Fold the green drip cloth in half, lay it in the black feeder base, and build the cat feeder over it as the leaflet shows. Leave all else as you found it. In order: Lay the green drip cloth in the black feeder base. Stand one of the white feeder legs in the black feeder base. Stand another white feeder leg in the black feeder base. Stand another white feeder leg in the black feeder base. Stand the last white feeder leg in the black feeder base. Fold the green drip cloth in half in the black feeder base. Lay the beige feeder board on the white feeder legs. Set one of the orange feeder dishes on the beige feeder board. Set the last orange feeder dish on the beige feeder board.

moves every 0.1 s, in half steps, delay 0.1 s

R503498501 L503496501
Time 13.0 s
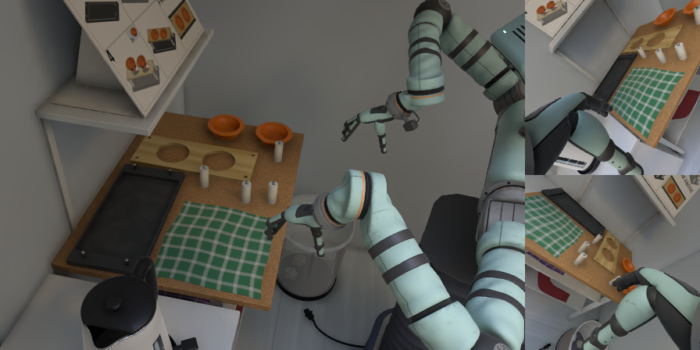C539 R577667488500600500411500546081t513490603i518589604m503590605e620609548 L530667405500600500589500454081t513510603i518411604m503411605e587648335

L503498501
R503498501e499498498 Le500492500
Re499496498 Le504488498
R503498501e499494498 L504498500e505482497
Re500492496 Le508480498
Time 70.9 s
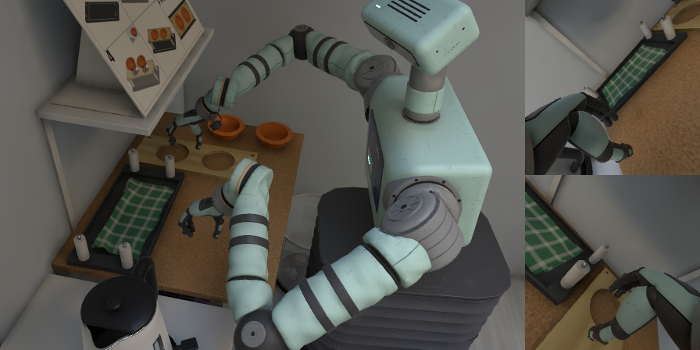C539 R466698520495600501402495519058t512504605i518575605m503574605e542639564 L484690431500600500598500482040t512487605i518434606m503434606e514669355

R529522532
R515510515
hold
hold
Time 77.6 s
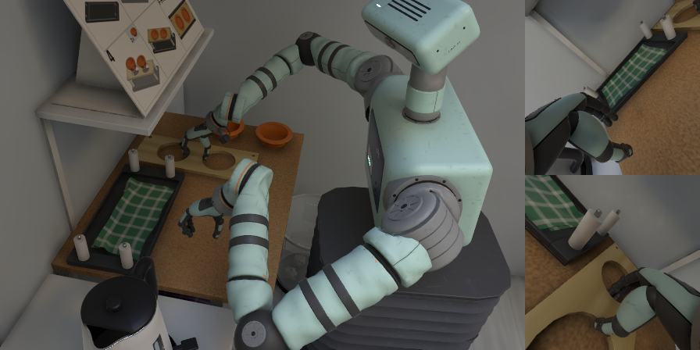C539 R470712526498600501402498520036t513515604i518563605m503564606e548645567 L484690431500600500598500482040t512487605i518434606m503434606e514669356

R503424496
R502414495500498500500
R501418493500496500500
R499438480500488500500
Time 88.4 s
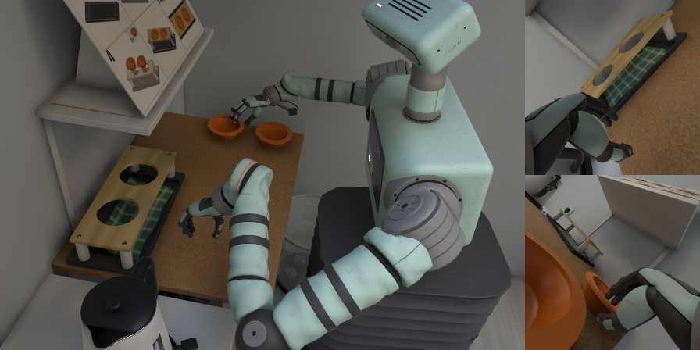C539 R501708564447581474427441464022t513522604i518557605m503556605e607675561 L484690431500600500598500482040t512487605i518434606m503434606e514669356

Rt500503500i500496500m500495500
Rt500504500i500495500m500495500
Rt500504500m500495500
Rt500504500i500495500m500495500
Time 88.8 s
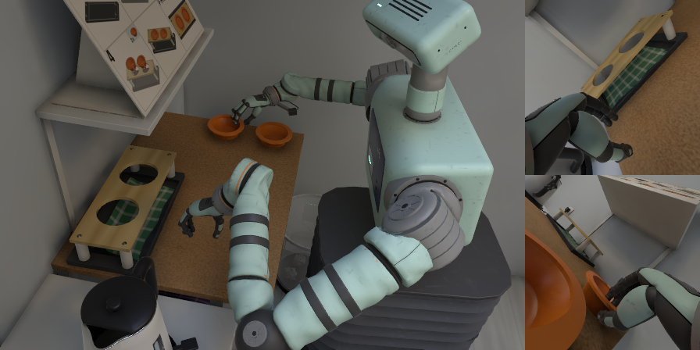C539 R501709564447581474427441464012t513526604i518552605m503550605e606675561 L484690431500600500598500482040t512487605i518434606m503434606e514669356

Rt500504500i500495500m500495500
Rt500504500i500495500m500495500
Rt500504500i500495500m500495500
Ri500495500m500499500
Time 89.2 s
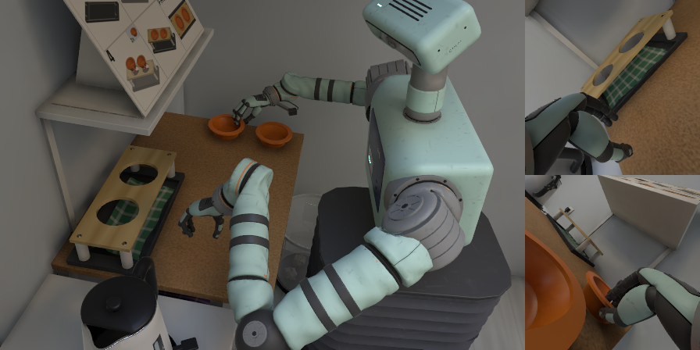C539 R501708564447581474427441464003t513530605i518546605m503545606e606675561 L484690431500600500598500482040t512487605i518434606m503434606e514669356

Rt500508497i500495498m501496498
Rt502517493i499490495m501493496
Rt502521490i499488493m501492495
R501492497t502518492i499489494
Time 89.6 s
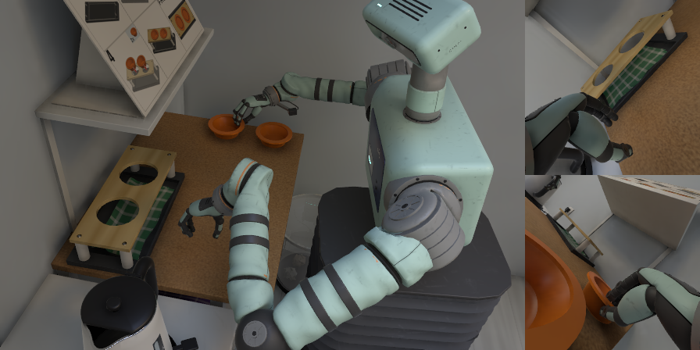C539 R501708564447581474427441464000t513533604i518544605m504544606e606675561 L484690431500600500598500482040t512487605i518434606m503434606e514669356

R499472494i498488494m500491496
R494452485500498500500
R484444466500494500500
R472446444500492500500t502518492i501485493m501493496e482466526
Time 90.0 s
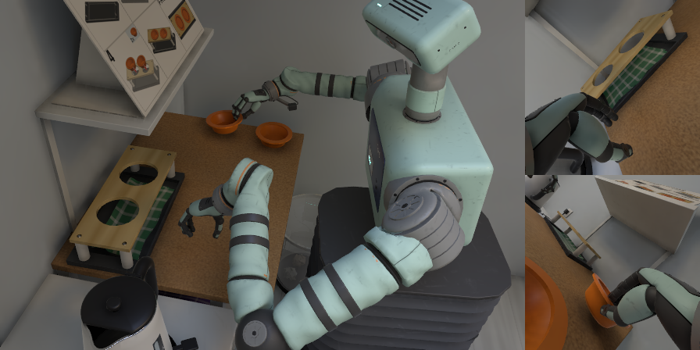C539 R499702562448581474428441463000t513534603i515545605m503542605e607672563 L484690431500600500598500482040t512487605i518434606m503434606e514669356

R461450428500490500500t502521491i502483492m501493496e469466526
R454452418500488500500t502523489i501481491m502492495e456472524
R454454414501486502500t502524488e447470524
R454456414500486500500m501490494
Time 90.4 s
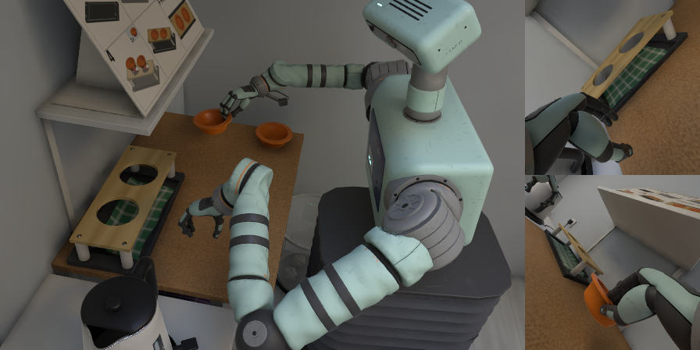C539 R490692546451581470431442457000t514534603i518545605m505543605e600665569 L484690431500600500598500482040t512487605i518434606m503434606e514669356

R452454415500488500500
R454454414500488500500
R454456414498486501500
R451458413499486503500
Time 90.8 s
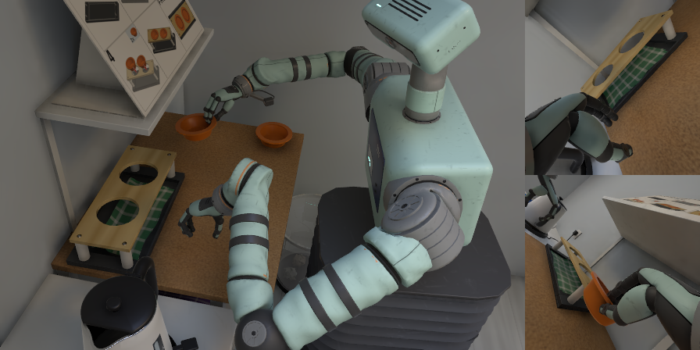C539 R479683527454582465435443451000t515534603i518544605m507543605e586656573 L484690431500600500598500482040t512487605i518434606m503434606e514669356

R449464409500488500500
R449472405500488500500
R448484403500486500500e403500475
R446492404500486500500t499523488m497489493
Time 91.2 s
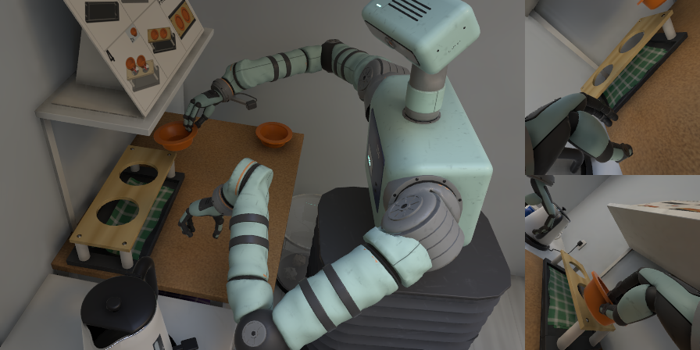C539 R468677507458582461440442445000t516534603i517544605m507543605e566652572 L484690431500600500598500482040t512487605i518434606m503434606e514669356

R447498406501486502500
R449504405501486502500
R449506405500488500500
R449506405502488499500
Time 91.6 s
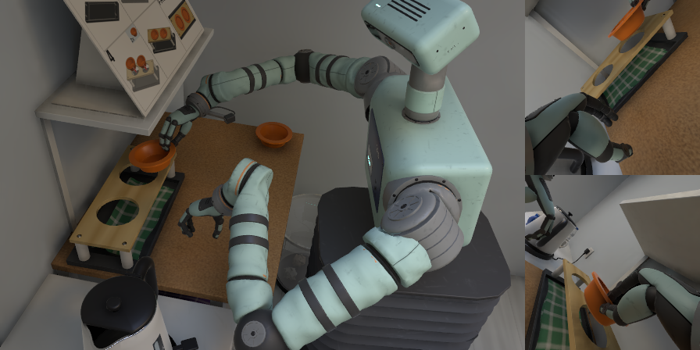C539 R456678486462582457446442438000t515535603i517544605m506543605e547656563 L484690431500600500598500482040t512487605i518434606m503434606e514669356

R448506403502488499500
R450506407500488500500
R456506419501488502500
R467504434501492502500
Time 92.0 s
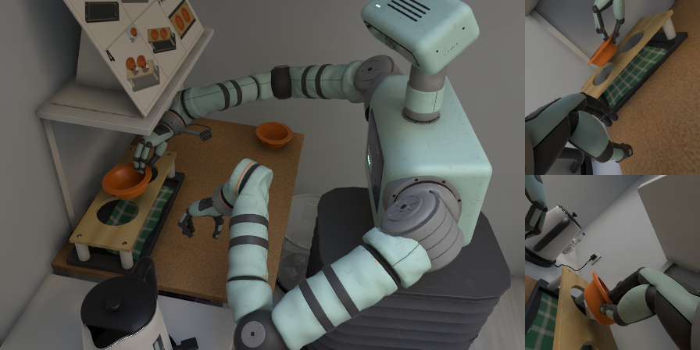C539 R445681466467582454452443433000t515535603i517544605m506543605e530661547 L484690431500600500598500482040t512487605i518434606m503434606e514669356

R481500460501496502500
R492498481
Rt498520491i499483492m498490494
Rt497515494i499487494m498491495
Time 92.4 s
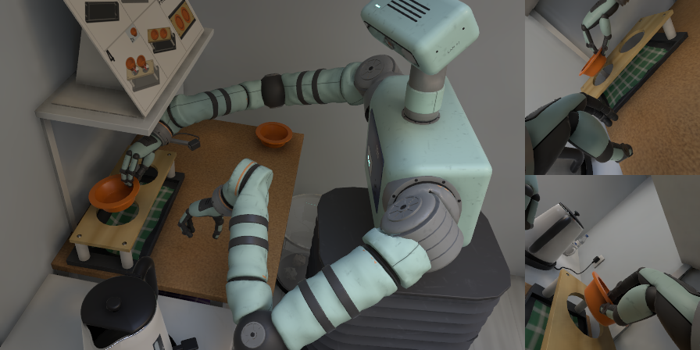C539 R441681459468582453454443431000t515535603i517544605m506543605e524662537 L484690431500600500598500482040t512487605i518434606m503434606e514669356

hold
Ri500486493
Ri502485492m501495497
hold
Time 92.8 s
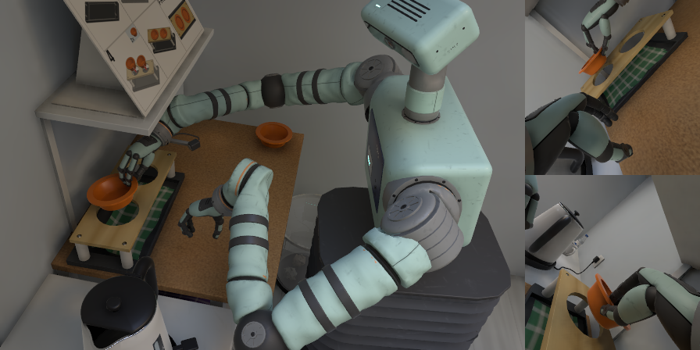C539 R440681459468582453454443432000t513534604i514545605m501542605e524662537 L484690431500600500598500482040t512487605i518434606m503434606e514669356

R504496500
hold
hold
hold
R505502497503500505500
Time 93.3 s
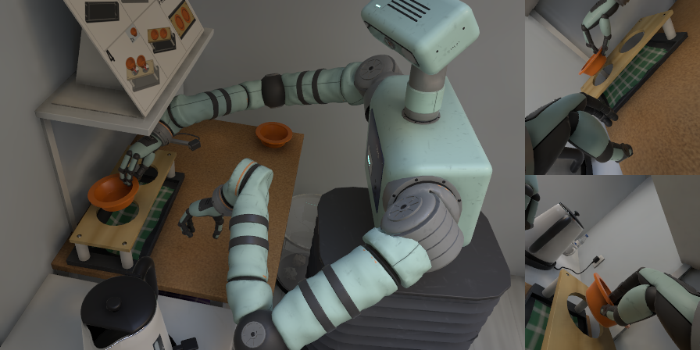C539 R441681459468582453454443432000t513534604i514545605m503543605e524662537 L484690431500600500598500482040t512487605i518434606m503434606e514669356

R510508493508498511500
R510514490513498516500
R510518490515500515500t498515493m501494497e500498500
R508522494513500507500e496494497
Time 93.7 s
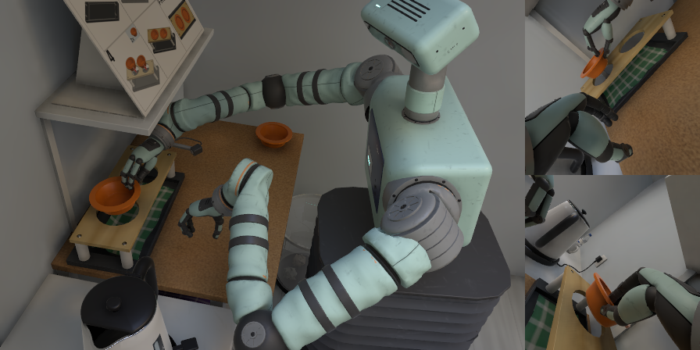C539 R441684458462582458459444428000t513534604i514545605m503543605e524663538 L484690431500600500598500482040t512487605i518434606m503434606e514669356

R504522498509500500500
R503520496507500496500
R503516496507500496500t498512496i502488495m501495498
R502508499t499504499i501496499m500498499
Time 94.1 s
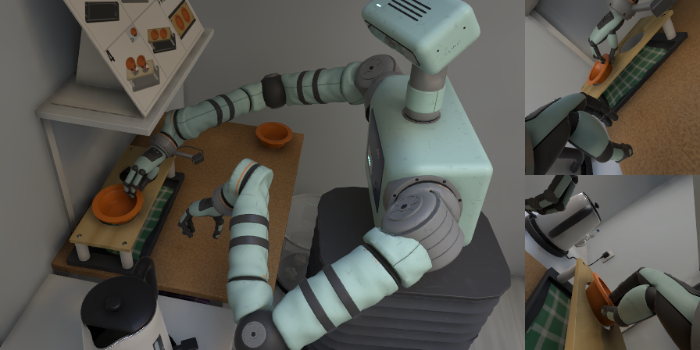C539 R442690457461585464460449424000t513534603i515544604m503543605e524663537 L484690431500600500598500482040t512487605i518434606m503434606e514669356

R503500501502500499500t500499500i499501500m500501500
Ri498501500
R505494502t500498499i499501499m500501499
R505494502t500497500i500502499m500502499
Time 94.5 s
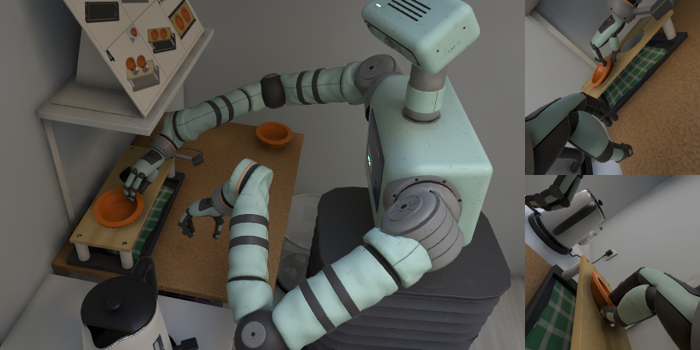C539 R442691457462586466459451423000t513533603i514547605m503545606e523662537 L484690431500600500598500482040t512487605i518434606m503434606e514669356

R504494503t500494500i500506499m500507499
R505492504t500487501i500514500m500511500
R506492503t500488501i502512501m500512500
R506492503t500489501i502507501
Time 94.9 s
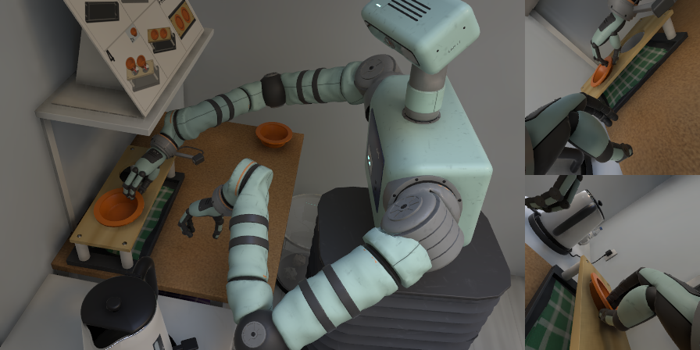C539 R442690458462586466459451423012t513527603i514552604m503551605e524662538 L484690431500600500598500482040t512487605i518434606m503434606e514669356

R506494503t500490501i503502501
Rt500491500
hold
R503498501t501492501
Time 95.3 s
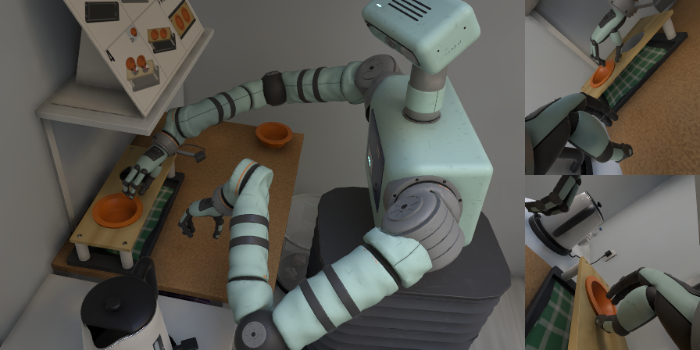C539 R443689459462586466459451423028t512519604i517560605m503559605e524661539 L484690431500600500598500482040t512487605i518434606m503434606e514669356

hold
R503498501
R505492502
R507484505t501491501i500502500m500502500
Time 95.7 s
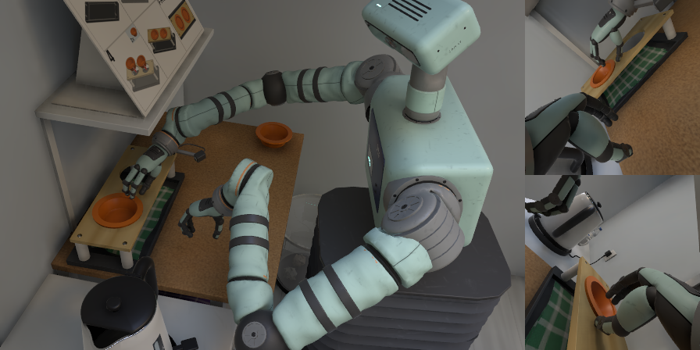C539 R443689459462586466459451423030t512517604i518560606m503559605e524661539 L484690431500600500598500482040t512487605i518434606m503434606e514669356

R512470509
R518460517t500502500
R527466538497502499500t500506500
R536476558497506499500t500507500
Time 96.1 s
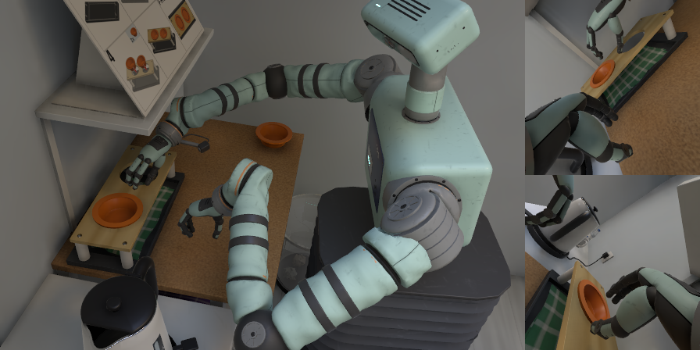C539 R446683462462586466459451423037t513511605i518561606m503561605e525658543 L484690431500600500598500482040t512487605i518434606m503434606e514669356

R542486578497508499500
R546494589496510500500
R546498594496510500500
R547498595497510499500
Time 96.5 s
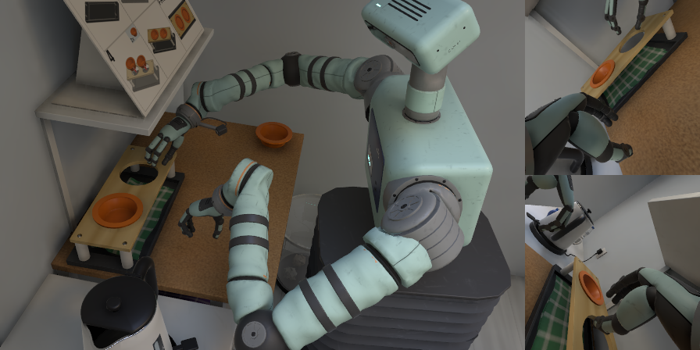C539 R455681480459585466454449428032t513517605i518562606m503561605e537656556 L484690431500600500598500482040t512487605i518434606m503434606e514669356

R547498595496510497500
R546498594495510498500
R544498594496512500500
R547500595497512499500
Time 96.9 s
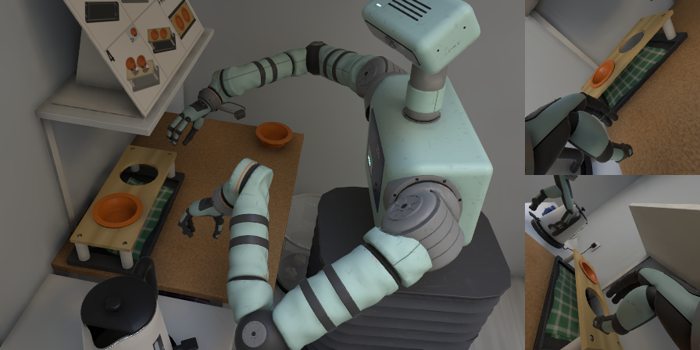C539 R465681502457584467448447433032t513517605i518562606m503561605e555652568 L484690431500600500598500482040t512487605i518434606m503434606e514669355

R551502595497510499500
R555502591496512500500
R566508585496512500500
R576512577496512500500
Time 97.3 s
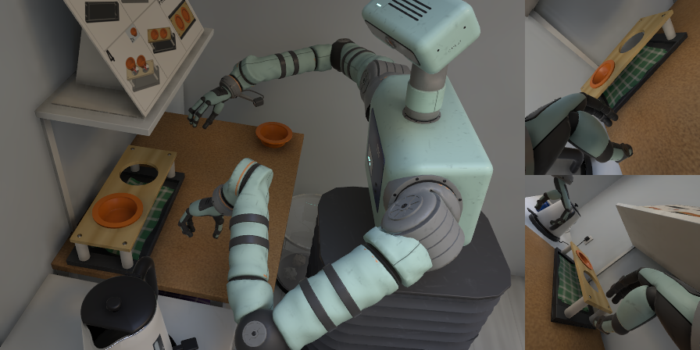C539 R476681522455583468442446440032t513517605i518562606m503561605e574651574 L484690431500600500598500482040t512487605i518434606m503434606e514669356

R585518566496512500500
R594522556497512499500e607512488
R594524549497512499500e607514479
R594524545496512500500e604520469
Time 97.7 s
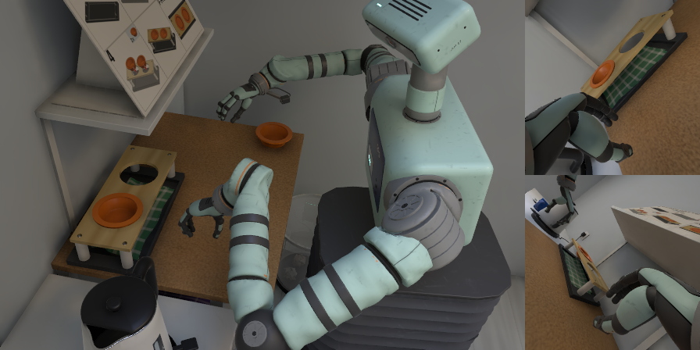C539 R495686537452583470437444447032t513517605i518562606m503561605e598654573 L484690431500600500598500482040t512487605i518434606m503434606e514669355

R596524544496512500500
R596524544496512500500
R595524546495512498500
R595524546496512497500
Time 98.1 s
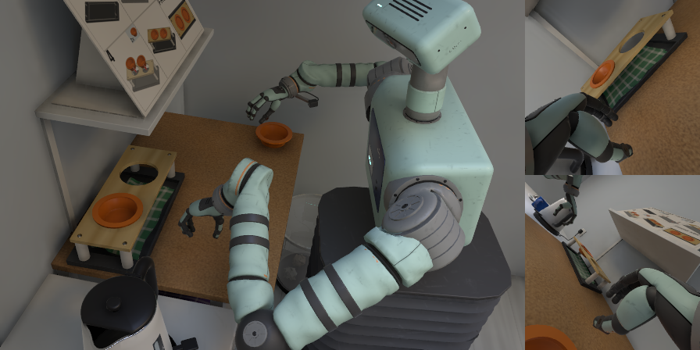C539 R516691547450581471432442455032t513517605i518562606m503561605e621659564 L484690431500600500598500482040t512487605i518434606m503434606e514669356

R596526544497510499500e572530432
R593524543496510500500e560542425
R581520536496510500500e543534436
R563516528497508499500e528526451
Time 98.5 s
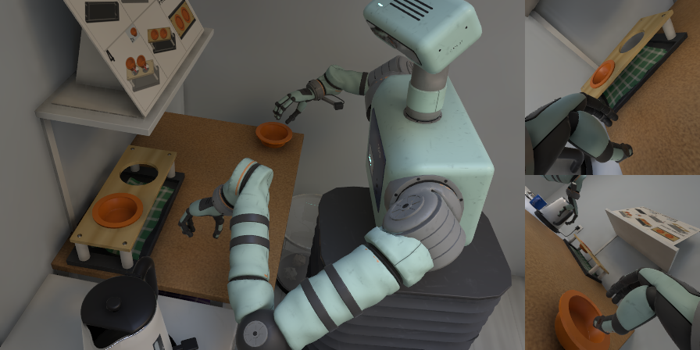C539 R536697556448581473429441462032t513517605i518562606m503561605e637665550 L484690431500600500598500482040t512487605i518434606m503434606e515669356

R536510517e513518470
R514504506
hold
R504498498
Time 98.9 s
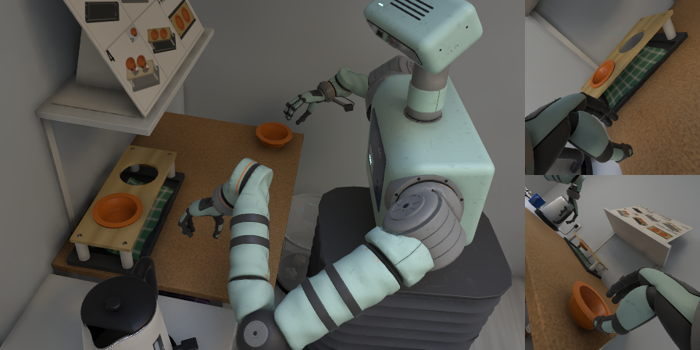C539 R542699560447581474428441464032t513517605i518562606m503561605e641669543 L484690431500600500598500482040t512487605i518434606m503434606e515669356

R504496498
hold
R502498499
R498506496
R494514494
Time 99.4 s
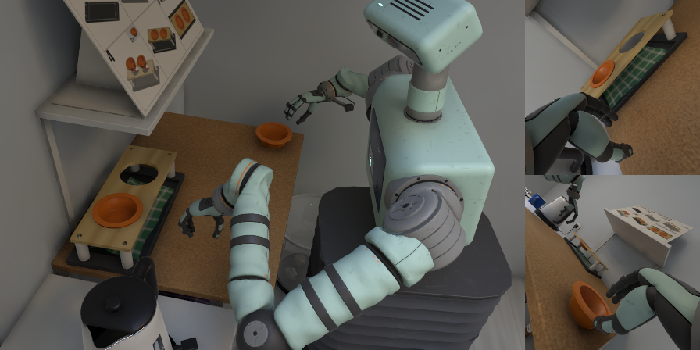C539 R542699560447581474428441464032t513517605i518562606m503561605e641669543 L484690431500600500598500482040t512487605i518434606m503434606e515669356

R489524492
R484530491t499504500i500496500m500498501
R485526490t499506500i500494500m500496501
R488518491t500506500i500494500m500495500
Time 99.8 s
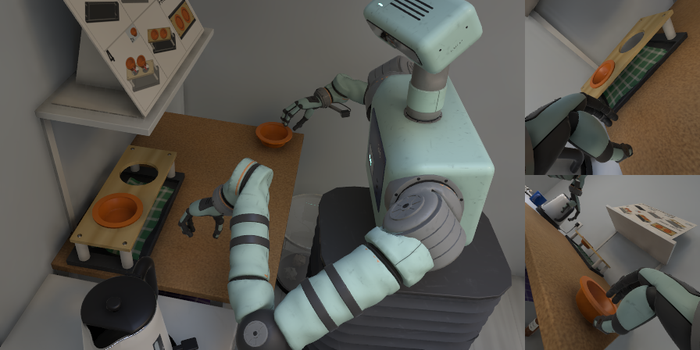C539 R539705558447581474428441464031t513517605i518561606m503561605e638673542 L484690431500600500598500482040t512487605i518434606m503434606e515669356

R493510495t500506500i500494500m500494500
R498504496t500506500i500494500m500494500
Rt500506500i500494500m500494500
Rt500506500i500494500m500494500
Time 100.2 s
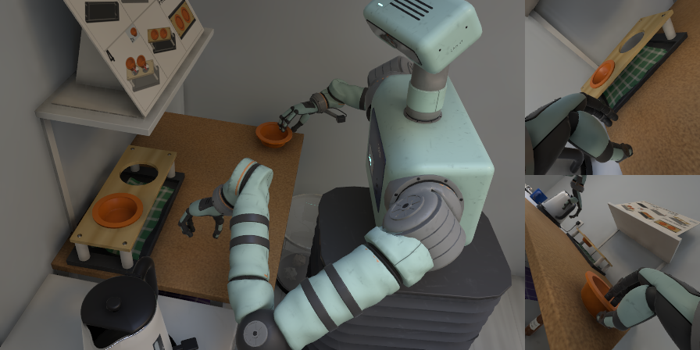C539 R537708557447581474428441464016t513525605i518553606m503554606e636675542 L484690431500600500598500482040t512487605i518434606m503434606e515669356

Rt500506500i500494500m500494500
Rt500506500i500493500m500494500
Rt500507499i500494499m500494499
Rt500507498i500495498m501497499
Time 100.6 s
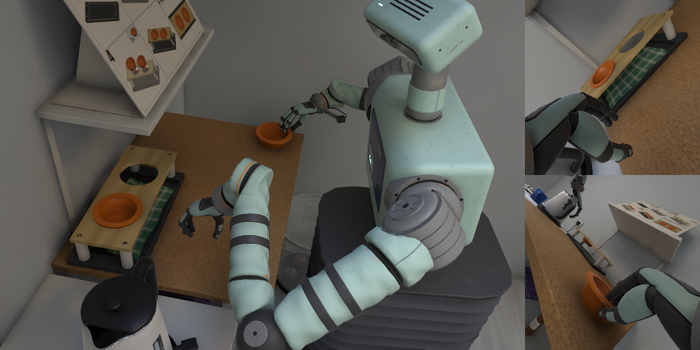C539 R537708557447581474428441464003t513531605i518547606m503548606e636675542 L484690431500600500598500482040t512487605i518434606m503434606e515669356

Rt502518493i499489495m501495497
Rt503527486i498483491m501492495
Rt504528484i498480489m500490494
Rt503527485i498479489m500489494
